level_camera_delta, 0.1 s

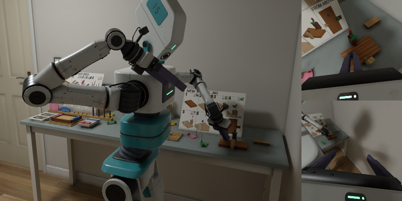R 81 166 936, 75 60 28, 37 -3 -93, 128. L 461 591 1500, 45 81 38, 65 0 -76, 10. Base. Camera 1435, 0 24 97, 100 -1 0

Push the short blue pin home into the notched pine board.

R500500500 L500501500500500500512
